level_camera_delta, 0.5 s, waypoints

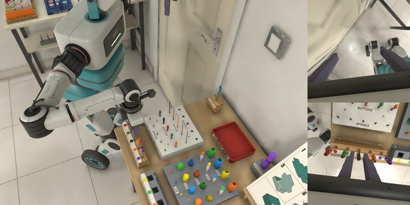R -80 903 564, 0 100 0, 38 0 -93, 27. L 87 703 1181, 0 100 0, -32 0 -95, 128. Base. Camera 988, 0 78 62, 100 0 0

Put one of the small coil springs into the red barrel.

R520459538500500500488 B500500500
